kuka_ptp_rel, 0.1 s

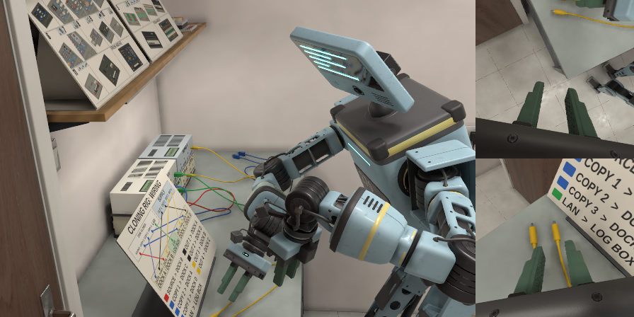R joints 89 -5 -83 80 28 -68 41, 555 175 58, 61 34 -71, 65 -73 21, 28. L joints 105 76 -63 112 100 -92 -17, 450 373 224, 18 -23 -96, -80 -59 0, 29. Torso joints 440. Base. Camera 668 1359 900, -12 -92 -37, -99 15 -5

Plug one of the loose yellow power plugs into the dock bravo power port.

R: PTP_REL {A1 -0.34, A2 -1.08, A3 -0.15, A4 -3.08, A5 -0.11, A6 1.89, A7 -0.88}
R: GRIP(24.8)
L: PTP_REL {A1 -0.02, A2 0.00, A3 -0.01, A4 -0.07, A5 0.00, A6 0.02, A7 -0.07}
